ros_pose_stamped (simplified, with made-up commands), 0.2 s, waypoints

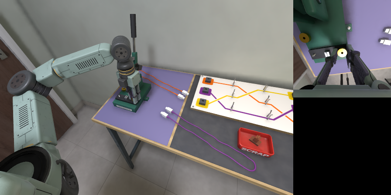R 638 -105 867, 0 0 -100, -42 -91 0, 25. Camera 203 -301 1328, 67 21 -71, 18 -98 -11
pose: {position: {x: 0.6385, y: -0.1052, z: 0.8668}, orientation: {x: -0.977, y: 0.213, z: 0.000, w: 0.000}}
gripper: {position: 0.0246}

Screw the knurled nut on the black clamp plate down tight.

pose: {position: {x: 0.6383, y: -0.1052, z: 0.8670}, orientation: {x: -0.897, y: 0.443, z: 0.000, w: 0.000}}
gripper: {position: 0.0000}
